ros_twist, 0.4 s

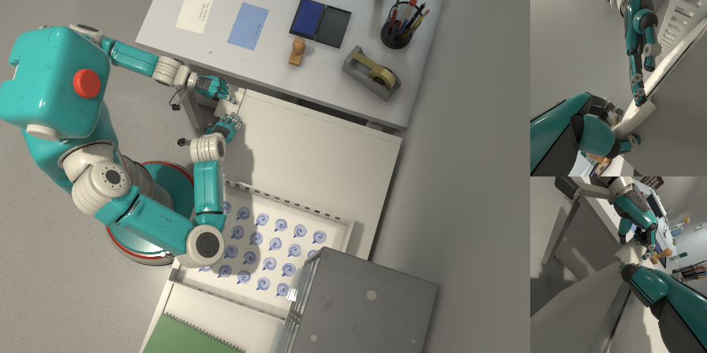R 297 -78 797, -6 -2 -100, 73 68 -6, 30, tips 32 56 53, 17 91 69, 3 100 68, -12 95 65, -25 81 56. L 356 -2 805, 51 -52 -68, -47 49 -73, 19, tips 10 -11 82, 10 -50 83, 4 -28 49, -6 -27 44, -14 -26 40. Camera 231 -449 1945, 11 20 -97, 90 -44 0

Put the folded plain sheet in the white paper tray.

right_twist: {linear: {x: 0.000, y: 0.000, z: 0.000}, angular: {x: 0.00, y: 0.00, z: 0.00}}
right_gripper: {position: 0.028}
right_thumb: {thumb_x: 0.000, thumb_y: 0.000, thumb_z: 0.000}
right_index: {index_x: 0.000, index_y: 0.000, index_z: 0.000}
right_middle: {middle_x: 0.000, middle_y: 0.000, middle_z: 0.000}
right_ring: {ring_x: 0.002, ring_y: -0.005, ring_z: 0.009}
right_little: {little_x: -0.003, little_y: 0.002, little_z: -0.003}
left_twist: {linear: {x: 0.000, y: 0.000, z: 0.000}, angular: {x: 0.00, y: 0.00, z: 0.00}}
left_gripper: {position: 0.014}
left_thumb: {thumb_x: 0.000, thumb_y: -0.010, thumb_z: 0.000}
left_index: {index_x: 0.000, index_y: 0.010, index_z: 0.000}
left_middle: {middle_x: 0.000, middle_y: 0.000, middle_z: 0.000}
left_ring: {ring_x: 0.000, ring_y: 0.000, ring_z: 0.000}
left_little: {little_x: 0.000, little_y: 0.000, little_z: 0.000}
